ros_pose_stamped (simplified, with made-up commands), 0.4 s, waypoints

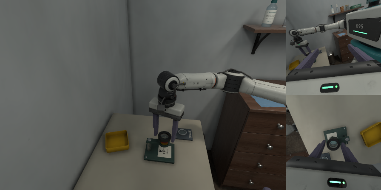R 564 -318 931, 0 0 -100, 90 -43 0, 68. L 337 58 1119, -31 -93 -22, -94 33 -8, 128. Camera 615 218 1448, 6 -86 -51, -100 -6 -2
right_pose: {position: {x: 0.5638, y: -0.3177, z: 0.9314}, orientation: {x: -0.847, y: -0.532, z: 0.001, w: 0.001}}
right_gripper: {position: 0.0680}
left_pose: {position: {x: 0.3372, y: 0.0575, z: 1.1195}, orientation: {x: 0.431, y: -0.653, z: 0.386, w: 0.489}}
left_gripper: {position: 0.1280}

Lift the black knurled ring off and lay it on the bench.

right_pose: {position: {x: 0.5637, y: -0.3177, z: 0.9315}, orientation: {x: -0.993, y: -0.120, z: 0.001, w: 0.002}}
